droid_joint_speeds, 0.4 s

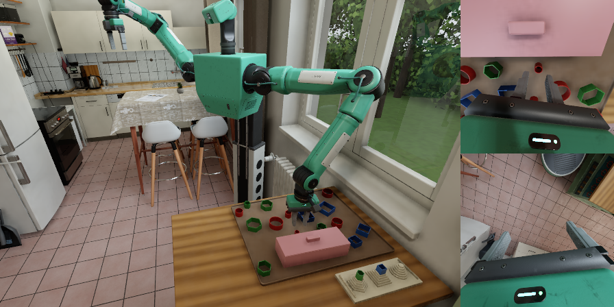R joints 5 128 23 103 -45 104 -154, 396 -420 709, 0 0 -100, 0 100 0, 110. L joints -5 96 -50 110 -108 36 69, 287 569 81, 0 0 -100, 68 -74 0, 32. Torso joints 854. Base. Camera 996 850 757, -66 -60 -45, -66 75 -2

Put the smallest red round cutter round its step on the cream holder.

[0.00, -0.01, 0.00, 0.00, 0.00, 0.00, 0.00, 0.00, -0.01, -0.16, 0.00, -0.08, -0.14, 0.04, 0.03, 0.71, 0.000, 0.000, 0.000, 0.000]
